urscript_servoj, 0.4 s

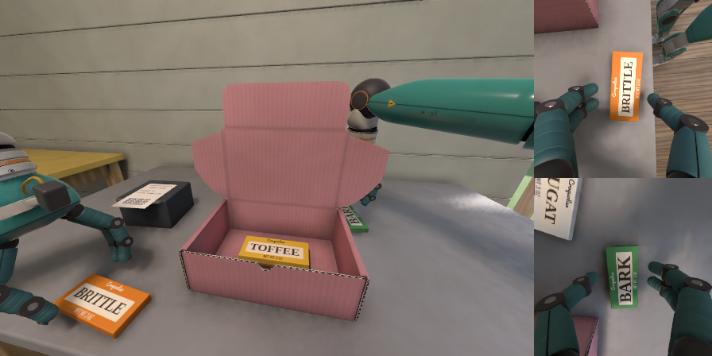R joints 69 34 -42 63 -124 91 -57, 608 -205 46, 12 -2 -99, -1 -100 2, 69, tips 0 -44 145, 12 42 146, -12 43 146. L joints 36 67 -31 115 -95 82 -152, 377 248 49, -4 -32 -95, -96 29 -6, 69, tips 0 43 146, 12 -42 147, -12 -42 147. Torso joints 476. Base. Head 0 22. Camera 201 0 266, 93 0 -38, 0 -100 0
servoj([1.1998, 0.6003, -0.7395, 1.1045, -2.1693, 1.5871, -0.9930]) # right
rq_move(115) # right
set_thumb([0.000, -0.044, 0.145]) # right
set_index([0.012, 0.042, 0.146]) # right
set_middle([-0.012, 0.043, 0.146]) # right
servoj([0.6268, 1.1694, -0.5461, 2.0070, -1.6659, 1.4257, -2.6591]) # left
rq_move(116) # left
set_thumb([0.000, 0.043, 0.146]) # left
set_index([0.012, -0.042, 0.147]) # left
set_middle([-0.012, -0.042, 0.147]) # left
set_torso([0.476])
set_base([0.000, 0.000, 0.0000])
set_head([0.0007, 0.3843])

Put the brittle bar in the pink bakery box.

servoj([1.1712, 0.5701, -0.7667, 1.0424, -2.1877, 1.5099, -1.0145]) # right
rq_move(114) # right
set_middle([-0.012, 0.042, 0.146]) # right
servoj([0.6061, 1.1092, -0.6055, 1.9840, -1.7510, 1.3817, -2.6553]) # left
rq_move(113) # left
set_thumb([0.000, 0.044, 0.146]) # left
set_index([0.012, -0.043, 0.147]) # left
set_middle([-0.012, -0.043, 0.147]) # left
